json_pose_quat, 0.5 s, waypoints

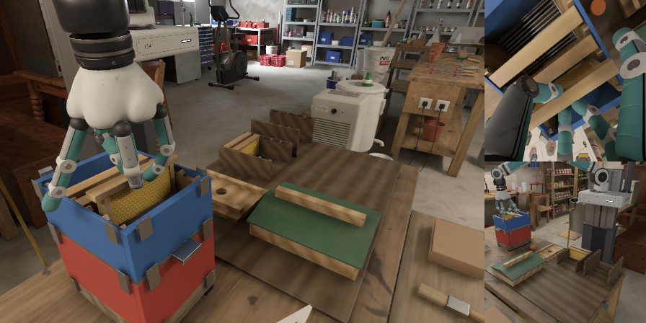R 528 -484 264, -4 10 -99, 99 -10 -5, 18, tips 0 -18 145, 88 -29 145, 10 13 146, -10 13 145, -99 -32 141. Base. Camera 814 -729 467, -40 79 -47, 89 45 1
{"arm": {"position": [0.528, -0.484, 0.264], "rotation": [0.052, -0.741, -0.670, -0.019], "gripper": 0.018, "thumb": [0.000, -0.018, 0.145], "index": [0.088, -0.029, 0.145], "middle": [0.010, 0.013, 0.146], "ring": [-0.010, 0.013, 0.145], "little": [-0.099, -0.032, 0.141]}, "base": [0.000, 0.000, 0.000]}

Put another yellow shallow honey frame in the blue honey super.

{"arm": {"position": [0.528, -0.484, 0.242], "rotation": [0.051, -0.741, -0.670, -0.019], "gripper": 0.003, "thumb": [0.000, -0.009, 0.139], "index": [0.089, -0.029, 0.145], "middle": [0.010, 0.005, 0.143], "ring": [-0.011, 0.006, 0.144], "little": [-0.101, -0.032, 0.140]}}
